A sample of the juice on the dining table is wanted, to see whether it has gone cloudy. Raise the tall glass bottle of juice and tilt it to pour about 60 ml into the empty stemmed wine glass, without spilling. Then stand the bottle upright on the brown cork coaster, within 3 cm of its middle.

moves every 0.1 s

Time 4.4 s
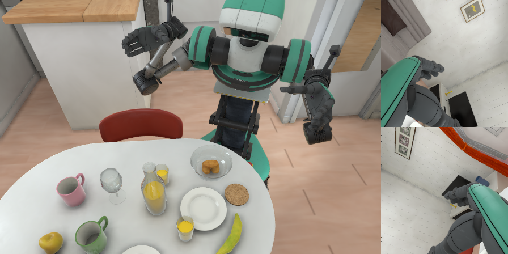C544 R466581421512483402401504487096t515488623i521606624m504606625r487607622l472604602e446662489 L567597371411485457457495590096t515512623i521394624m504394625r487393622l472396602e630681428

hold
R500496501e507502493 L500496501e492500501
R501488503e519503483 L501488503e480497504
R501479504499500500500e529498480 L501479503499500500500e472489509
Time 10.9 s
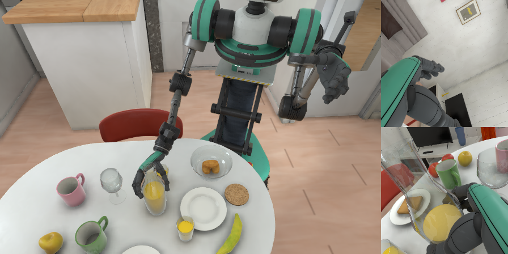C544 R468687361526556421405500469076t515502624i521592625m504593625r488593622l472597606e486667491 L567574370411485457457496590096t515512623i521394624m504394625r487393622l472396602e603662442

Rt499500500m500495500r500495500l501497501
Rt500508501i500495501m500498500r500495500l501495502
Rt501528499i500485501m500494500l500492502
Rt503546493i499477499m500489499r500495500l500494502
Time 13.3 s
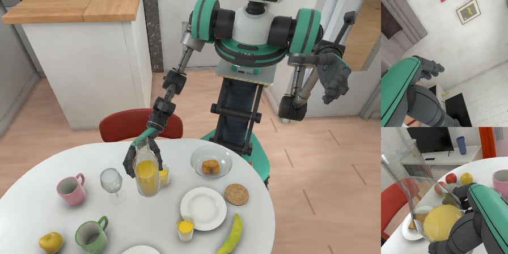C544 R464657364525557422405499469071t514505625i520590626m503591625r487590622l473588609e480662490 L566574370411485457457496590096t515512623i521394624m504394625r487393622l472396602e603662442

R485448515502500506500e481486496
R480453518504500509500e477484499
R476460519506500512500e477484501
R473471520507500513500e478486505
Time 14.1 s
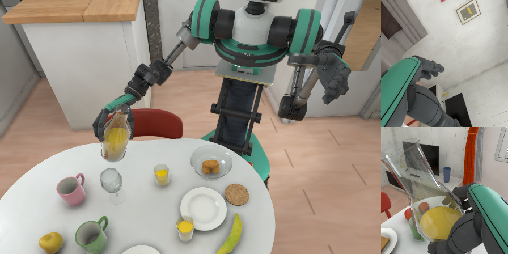C544 R440638380500575434411471466071t514505625i520590626m503591625r487589622l473588609e462652494 L566574370411485457457496590096t515512623i521394624m504394625r487393622l472396602e603662442

R467512516507500515500e485496520
R467518514507500515500e488497519
R468521512507500515500e490497517
R468524510507501514500e492498515
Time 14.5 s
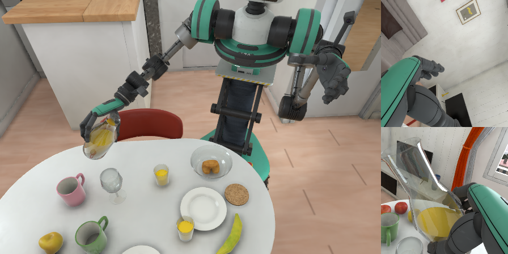C544 R425648385484580442419456462071t515505625i520590626m503591625r487589622l473588609e457651502 L566574370411485457457496590096t515512623i521394624m504394625r487393622l472396602e603662442

R469524508507501514500
R470526506507500514500
R470525505507500515500
R471524503507500515500
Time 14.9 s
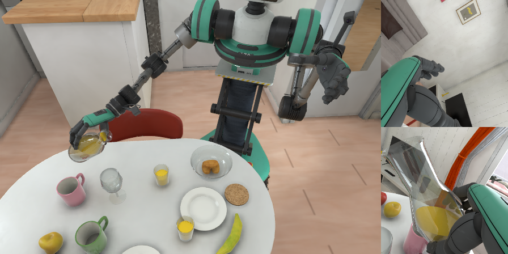C544 R411661388467581451429445456071t517505625i520590626m503590625r487588622l473588609e455650506 L566574370411485457457496590096t515512623i521394624m504394625r487393622l472396602e603662442

R473521501507500514500
R477516500506500513500
R481510500505500512500
R485504499504500510500
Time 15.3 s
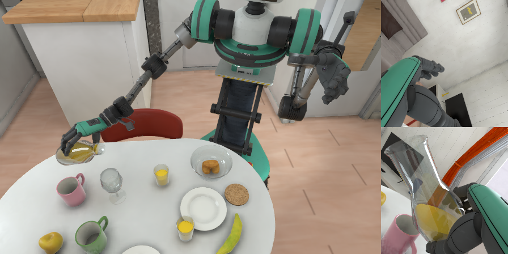C544 R401668388455578457438438451071t518505625i520590626m503590625r487588622l473588609e456650504 L566574370411485457457496590096t515512623i521394624m504394625r487393622l472396602e603662442

R489500500504501508500
R493498501503501506500t499548489m502487499
R497497501501500504500
hold
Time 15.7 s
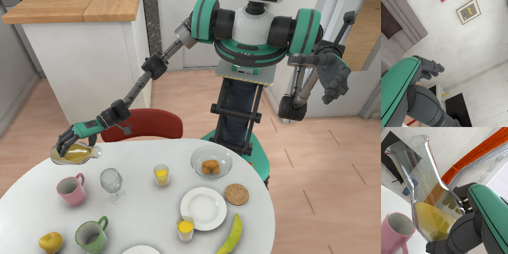C544 R396669388448576461444435449071t518505625i521590626m504590626r487588622l473588609e456650502 L566574370411485457457496590096t515512623i521394624m504394625r487393622l472396602e603662442

R501496501500500501500
Rt498548488i499474497
hold
hold
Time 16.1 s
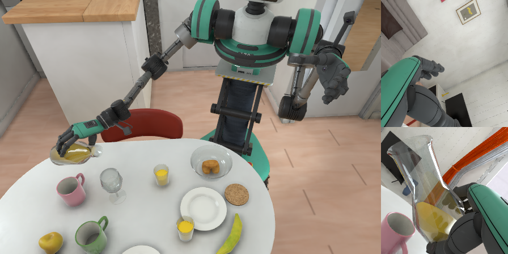C544 R396669388448576461444435449071t517504625i521590625m504590626r487587622l473588609e456650502 L566574370411485457457496590096t515512623i521394624m504394625r487393622l472396602e603662442

hold
R502496501
R503495501t498549489r501494500
R503495501501500501500
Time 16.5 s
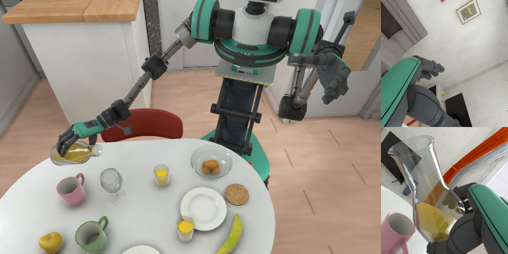C544 R397669388448576461444435449071t516504624i521589625m504590626r487587622l473588609e456650502 L566574370411485457457496590096t515512623i521394624m504394625r487393622l472396602e603662442

hold
hold
hold
R501498501500501502500
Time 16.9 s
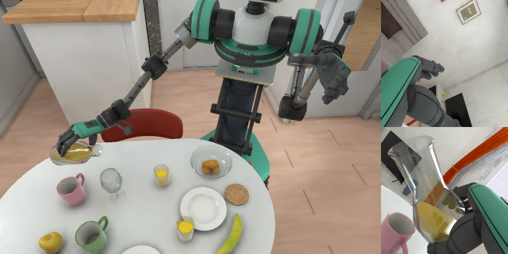C544 R397669388448576461444435449071t515504624i521589625m504590626r487587622l473588609e456650502 L566574370411485457457496590096t515512623i521394624m504394625r487393622l472396602e603662442

R501500501501501504500
R502503499503501505500
R502503498504502506500
R501502498504503507500
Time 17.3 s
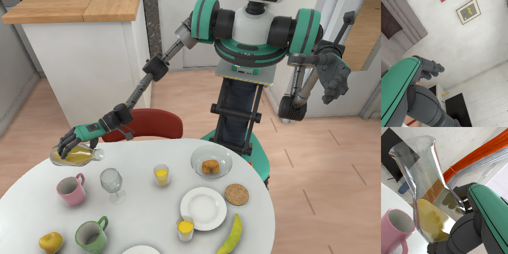C544 R396671387441573466447433448071t515504624i521589625m504590626r488587622l473588609e458650500 L566574370411485457457495590096t515512623i521394624m504394625r487393622l472396602e603662442

R502502499504503507500
R503501499505503508500
R502500499505502508500
R502499499504501508500
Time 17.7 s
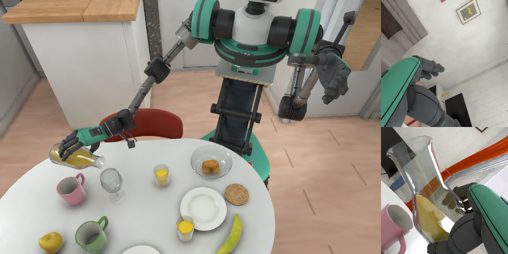C544 R396673386433569473452432445071t515504624i521589625m504590626r488587622l473588609e460651497 L566574370411485457457495590096t515512623i521394624m504394625r487393622l472396602e603662442

R502499500504500508500t504552487i499471497m500484498r500494499l500496500
R502497501504500508500
R502494501503500507500e498497498
R502492500503500506500t501553486i500471496m501484497r501494500l500499500e498496499
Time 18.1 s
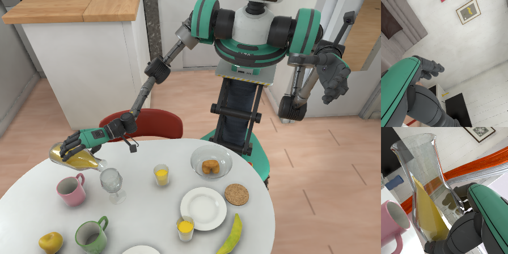C544 R396672386426563476459430441070t520504625i521589625m504589626r487585621l473584609e460651496 L566574370411485457457496590096t515512623i521394624m504394625r487393622l472396602e603662442

R501490501503500506500e498497499
R502491501502500505500r501493500e499499500
R502492501502500504500e499499500
R502493501501500503500e499499500
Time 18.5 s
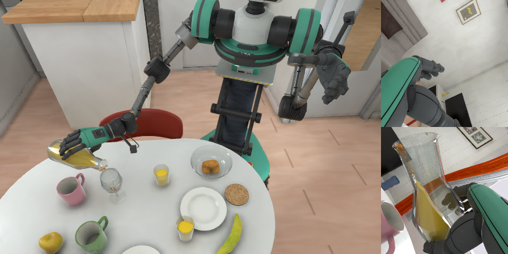C544 R396670386422559478464430439070t522503624i521588625m504588626r488584622l473584609e460650496 L566574370411485457457496590096t515512623i521394624m504394625r487393622l472396602e603661442

R501495501501500502500e499500500
R501496501e499500499
Re499500500
hold
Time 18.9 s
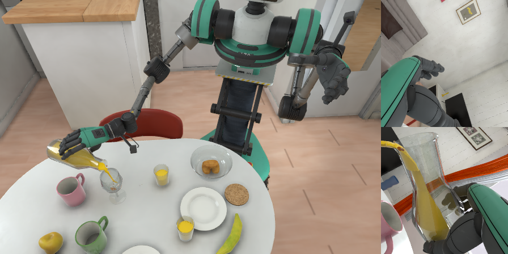C544 R396670386422559478464430439070t522503624i521588625m504588626r488584622l473584609e460650496 L566574370411485457457495590096t515512623i521394624m504394625r487393622l472396602e603662442

hold
hold
hold
R502498501500500502500
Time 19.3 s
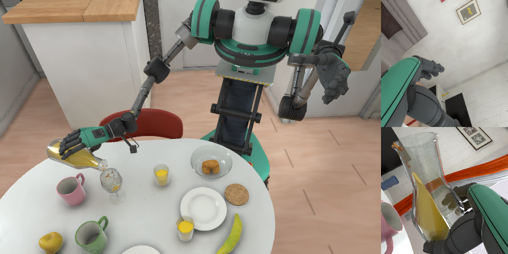C544 R396670386422558478464430439070t522503624i521588625m504588626r488584622l473584609e460650496 L566574370411485457457496590096t515512623i521394624m504394625r487393622l472396602e603662442

R503498500501499503500
R503497500501499503500
R502494501501499503500
hold
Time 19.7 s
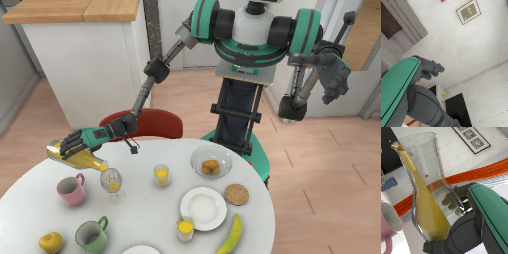C544 R397669386420556478468429437070t522503624i521588625m504588626r488584622l473584609e460650496 L566574370411485457457495590096t515512623i521394624m504394625r487393622l472396602e603662442

hold
hold
hold
hold
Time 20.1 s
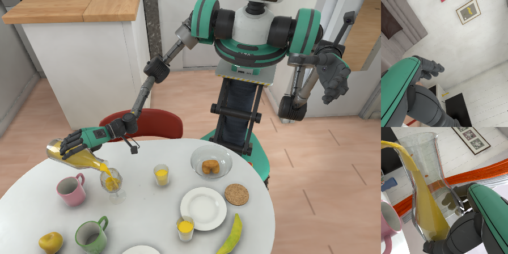C544 R397669386420556478468429437070t522503624i521588625m504588626r488584622l473584609e460650496 L566574370411485457457496590096t515512623i521394624m504394625r487393622l472396602e603662442

hold
hold
hold
hold
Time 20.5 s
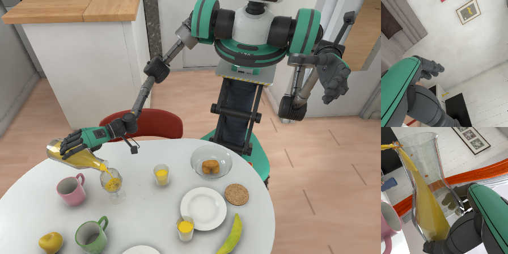C544 R397669386420556478468429437070t522503624i521588625m504588626r488584622l473584609e460650496 L566574370411485457457496590096t515512623i521394624m504394625r487393622l472396602e603662442

hold
hold
hold
hold
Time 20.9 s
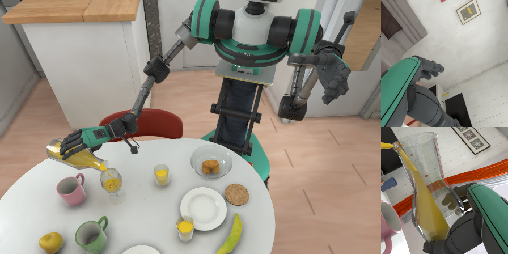C544 R397669386420556478468429437070t522503624i521588625m504588626r488584622l473584609e460650496 L566574370411485457457496590096t515512623i521394624m504394625r487393622l472396602e603662442

hold
R501495501501500502500
hold
R502495501
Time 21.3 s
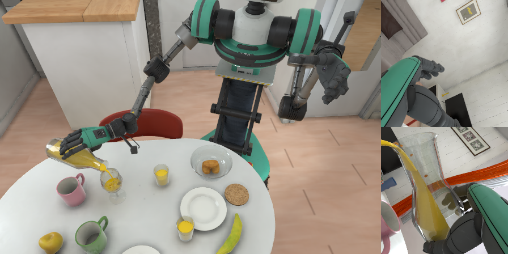C544 R397669386419555478469429436070t522503624i521588625m504588626r488584622l473584609e460650496 L566574370411485457457496590096t515512623i521394624m504394625r487393622l472396602e603662442

hold
hold
hold
hold
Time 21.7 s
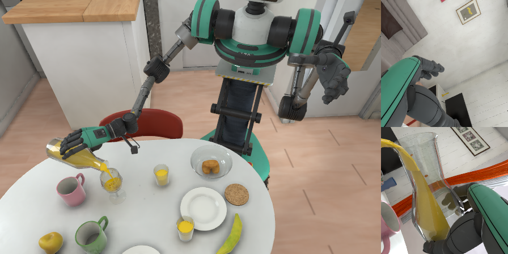C544 R397669386419555478469429436070t522503624i521588625m504588626r488584622l473584609e460650496 L566574370411485457457496590096t515512623i521394624m504394625r487393622l472396602e603662442

hold
hold
hold
hold
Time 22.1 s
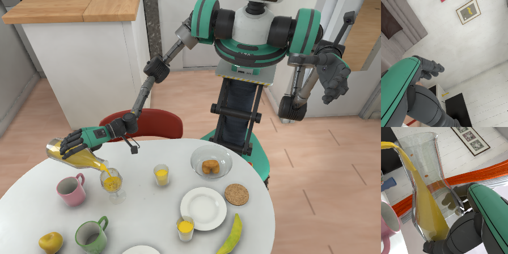C544 R397669386419555478469429436070t522503624i521588625m504588626r488584622l473584609e460650496 L566574370411485457457496590096t515512623i521394624m504394625r487393622l472396602e603662442

hold
hold
hold
hold
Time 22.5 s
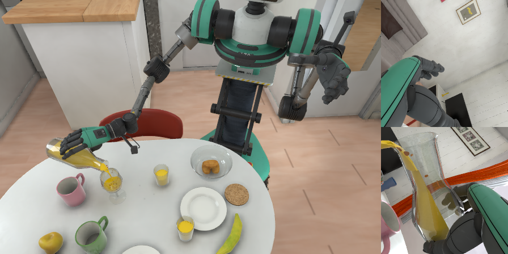C544 R397669386419555478469429436070t522503624i521588625m504588626r488584622l473584609e460650496 L566574370411485457457496590096t515512623i521394624m504394625r487393622l472396602e603662442

hold
hold
hold
hold
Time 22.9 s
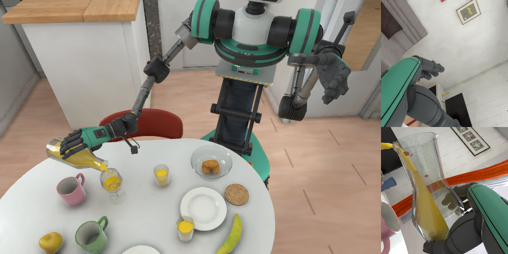C544 R397669386419555478469429436070t522503624i521588625m504588626r488584622l473584609e460650496 L566574370411485457457496590096t515512623i521394624m504394625r487393622l472396602e603662442

hold
hold
R501501501499500498500
R500505501497500494500
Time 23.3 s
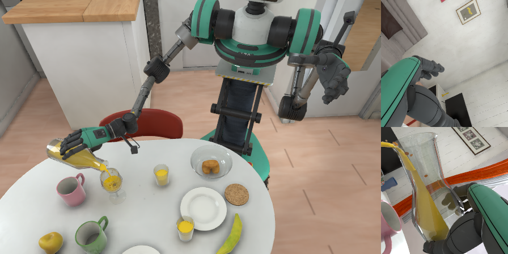C544 R397670386421557478467429437070t522503624i522588625m504588626r488584622l473584609e460650496 L566574370411485457457496590096t515512623i521394624m504394625r487393622l472396602e603662442

R500506501495500491500
R501503501495500491500
R501499501496500492500
R501495501496500493500
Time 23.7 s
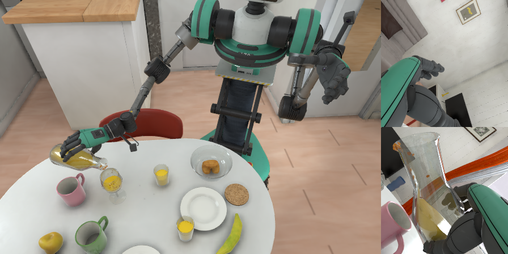C544 R397673386429565474457430442070t522503624i521588625m504588626r488584622l473584609e460651497 L566574370411485457457496590096t515512623i521394624m504394625r487393622l472396602e603662442

R501493501497500494500
R501493501498500496500
R502495501499500498500
R502496501
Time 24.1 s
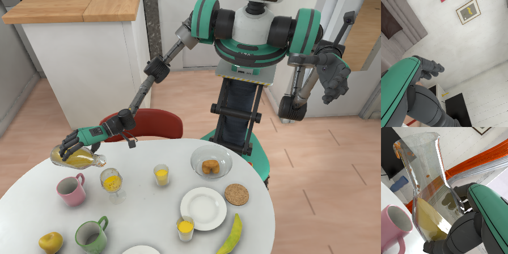C544 R397672386433569472453432444070t522503624i521588625m504588626r488584622l473584609e460651497 L566574370411485457457496590096t515512623i521394624m504394625r487393622l472396602e603662442

hold
hold
R503493497500500500500
R507489493499499499500
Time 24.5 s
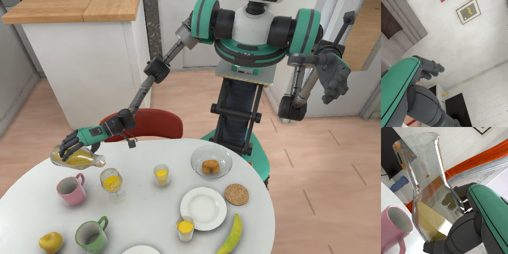C544 R397671385434569472453432444070t522503624i521588625m504588626r488584622l473584609e460651497 L566574370411485457457496590096t515512623i521394624m504394625r487393622l472396602e603662442

R513482485499498496500
R517476477499498494500
R522471470499497493500
R526470467499496491500
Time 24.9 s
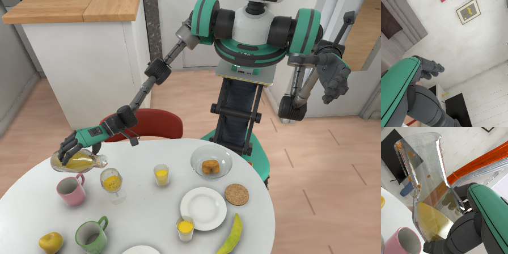C544 R404664376441574469449435444070t522503624i521588625m504588626r488584622l473583609e462647489 L566574370411485457457496590096t515512623i521394624m504394625r487393622l472396602e603662442

R529470465498496490500
R530471465498497491500e513480469
R532473466498496491500e514478470
R534474467498496490500e517478472
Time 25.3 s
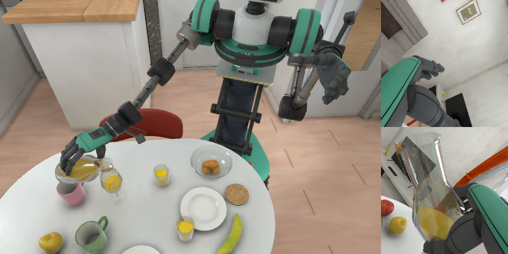C544 R418652358456582463442443442070t522503624i521588625m504588626r488584622l473583609e468639476 L566574370411485457457495590096t515512623i521394624m504394625r487393622l472396602e603662442

R536476469497496490500e519478473
R538478470497496490500e520478475
R539479473497496490500
R541481475498496489500
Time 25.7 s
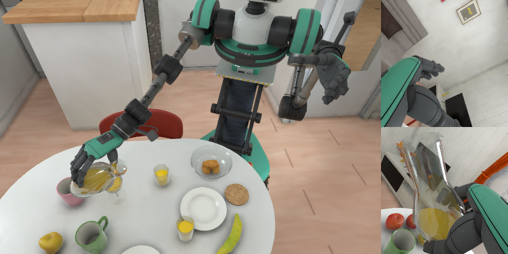C544 R432646346470586458437450441070t522504625i521589625m504588626r488584622l473583609e476630465 L566575370411485457457495590096t515512623i521394624m504394625r487393622l472396602e603662442

R543483479498496489500
R546484482497496489500
R547487487497496489500
R547487490497496489500
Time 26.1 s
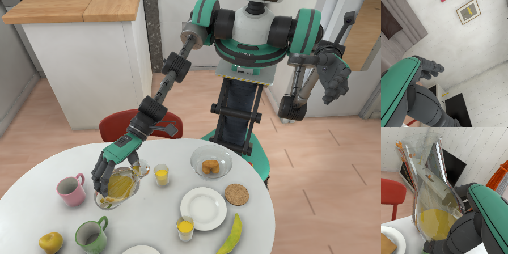C544 R455640337490588453432460439070t522504625i521589625m504588626r487584622l473583609e485624459 L566574370411485457457495590096t515512623i521394624m504394625r487393622l472396602e603662442

R548491495498495489500
R549492499497495489500
R550496503497496489500
R549497506498496489500
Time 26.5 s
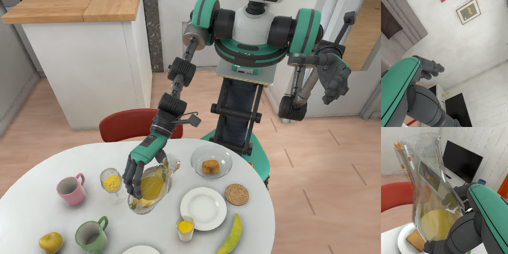C544 R474639336506586450430468436070t521504625i521589625m504588626r487584622l473583609e490629458 L566574370411485457457495590096t515512623i521394624m504394625r487393622l472396602e603662442

R549499510498496488500e507520506
R548500514497496489500e497520509
R547504517497496489500e489518512
R545506519498496489500e486515513
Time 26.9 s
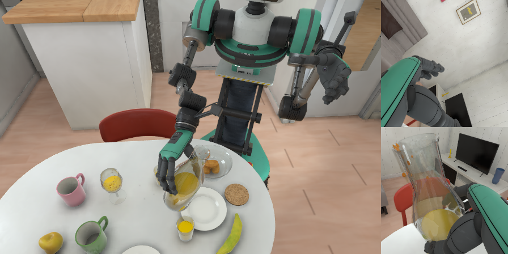C544 R498641341525581447429478433070t520504625i521589625m504588626r487585622l473583609e490637462 L566574370411485457457495590096t515512623i521394624m504394625r487393622l472396602e603662442

R545509522498495489500e485514513
R544511523498495489500t501553486e485514514
R543513525498496490500e489516515
R541515526498496490500e491516515
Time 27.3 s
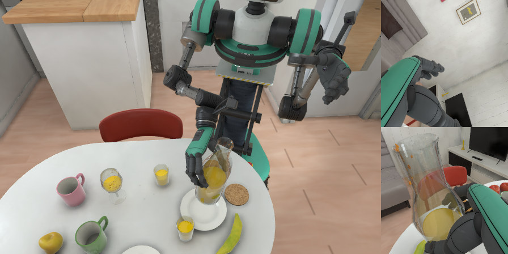C544 R518647351540574446430487429070t520504625i521589625m504589626r487585622l473583609e485644468 L566575370411485457457495590096t515512623i521394624m504394625r487393622l472396602e603662442

R540519527498496491500e492517516
R538523528498496492500t503553486m500484497e497520517
R536527528499497493500e503524519
R533530527499498494500e507524520
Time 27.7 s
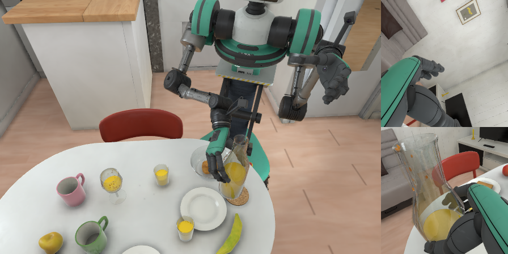C544 R532656361550568447432492427070t520504625i521589625m503589626r487585622l473583609e484653475 L566574370411485457457495590096t515512623i521394624m504394625r487393622l472396602e603662442

R529535525499498496500e508523521
R524538522e508521521
R517536516500499499500e507516517
R511531511e505512513
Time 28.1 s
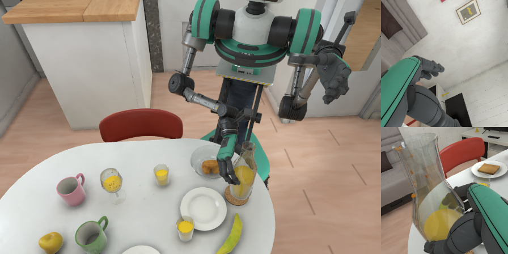C544 R543672370554565447433494426070t521504625i521589625m503589626r487585622l473583609e488662483 L567574370411485457457495590096t515512623i521394624m504394625r487393622l472396602e603662442

R505524506500500499500e503508509
R502517504e502505506
R500509502e501502503
R500505502e501501502
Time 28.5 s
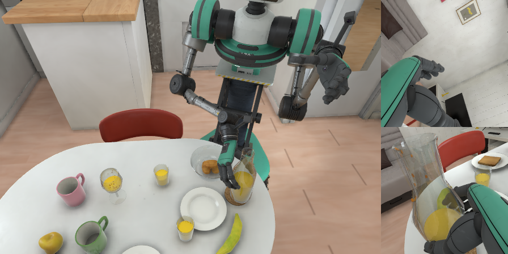C544 R545682371554565447433495426070t521504625i521589625m503589626r487585622l473583609e489665486 L566574370411485457457495590096t515512623i521394624m504394625r487393622l472396602e603662442

R500500501e500500501
Re499500500
hold
hold
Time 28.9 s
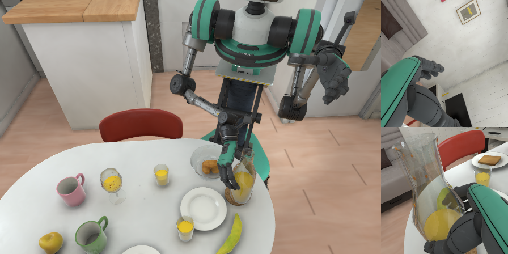C544 R545682371555565447433495426070t521504625i521589625m503589626r487585622l473583609e489665486 L567574370411485457457495590096t515512623i521394624m504394625r487393622l472396602e603662442

hold
hold
hold
R499498501
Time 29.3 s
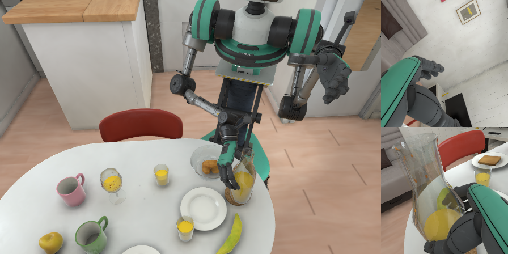C544 R545682371554565447433495426070t521504625i521589625m503589626r487585622l473583609e489665486 L567574370411485457457495590096t515512623i521394624m504394625r487393622l472396602e603662442

hold
hold
hold
R500498501500500501500
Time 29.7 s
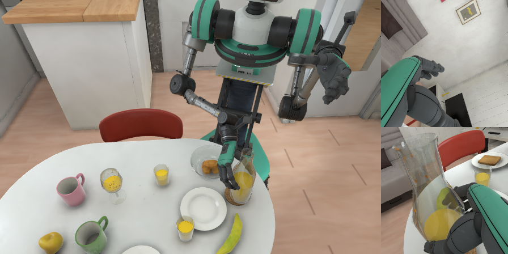C544 R545682371554565447433495426070t521504625i521589625m503589626r487585622l473583609e489665486 L567574370411485457457495590096t515512623i521394624m504394625r487393622l472396602e603662442

R500500501500500503500
R500502501500500503500t503552486i499470496m502484497r500493499
R500503501
R500503501
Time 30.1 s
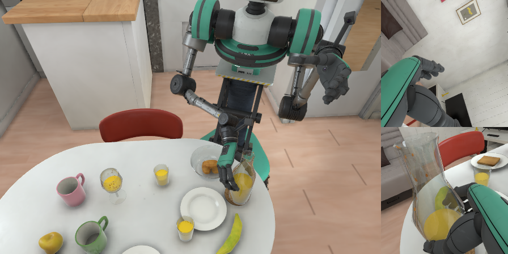C544 R545685371552567447434493426070t522504624i520589625m503588625r486584621l473583609e490665486 L567574370411485457457495590096t515512623i521394624m504394625r487393622l472396602e603662442

R500502501
R500503501
R500504501
R500505502
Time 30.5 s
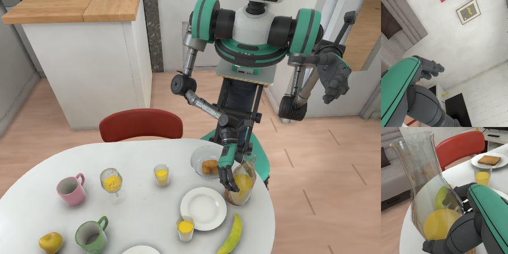C544 R545686371552566447434492426070t524504624i521589625m504588625r487584621l473583609e490665487 L567574371411485457457496590096t515512623i521394624m504394625r487393622l472396602e603662442

R500497501
Rt498552486r501493500
hold
hold
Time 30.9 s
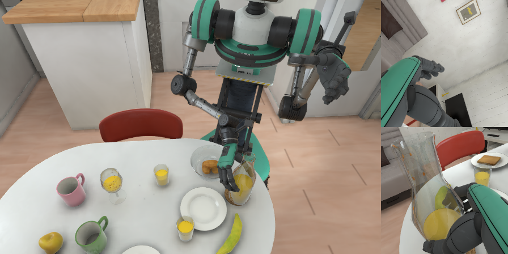C544 R545686371552567447434493426070t523504624i520589625m503588625r487584621l473583609e490665487 L566575370411485457457495590096t515512623i521394624m504394625r487393622l472396602e603662442

R499498501
hold
R500500501t499538494i500479499m501489499r501495500
R500500501t499511500i500494500m500497500r500499500
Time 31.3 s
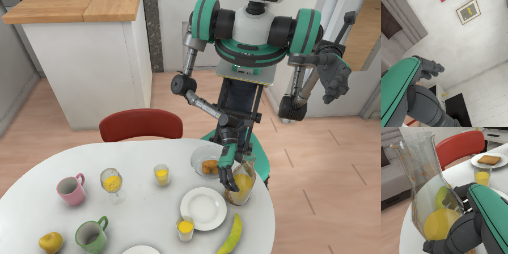C544 R545686371552567447434493426070t523504624i521589625m503589626r487584621l473583609e490665487 L567574370411485457457496590096t515512623i521394624m504394625r487393622l472396602e603662442

R499499502t500499500i500501500m500501500r500501500l500501500
Rt500499500i500501500m500501500r500501500l500502500
Rt500499500i500502500m500502500r500502500
Rt500499500i500502500m500502500r500503500l500503500
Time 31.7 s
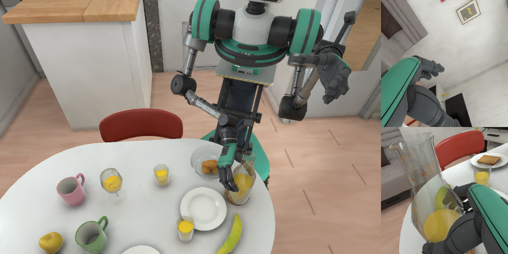C544 R545685371552567447434493426076t522501624i521592625m503591626r487586621l473586609e490665487 L567574370411485457457496590096t515512623i521394624m504394625r487393622l472396602e603662442

Rt499495500i500506500m500506500r500508500l500506499
R498498502t496491499i500510500m501511500r500512500l500510497
R497495503t495489499i500512499m501514500r501514500l500513495
R495492506t495491499r501513500
